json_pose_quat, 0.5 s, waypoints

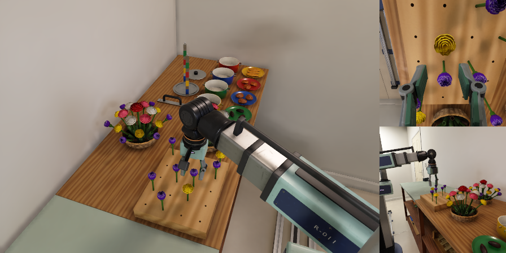R 292 514 110, -4 2 -100, -6 100 2, 46. Camera -258 335 773, 73 25 -64, 33 -94 1
{"arm": {"position": [0.292, 0.514, 0.110], "rotation": [0.018, 0.028, -0.999, -0.012], "gripper": 0.046}}

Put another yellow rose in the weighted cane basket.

{"arm": {"position": [0.264, 0.518, 0.064], "rotation": [0.052, -0.001, -0.999, 0.000]}}
